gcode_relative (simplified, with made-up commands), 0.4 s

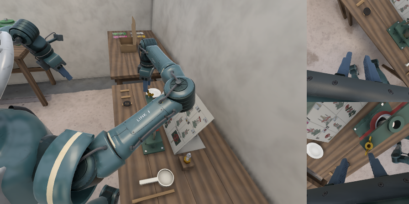R 527 -275 297, 1 1 -100, -100 4 -1, 50. L 404 63 377, 31 -15 -94, -44 -90 0, 30. Base. Camera -80 -402 749, 74 11 -67, 19 -98 5

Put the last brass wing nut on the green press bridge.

T1 G91 G1 X1.3 Y-32.5 Z0.2 A-0.2 B-0.2 C10.9 S49.6
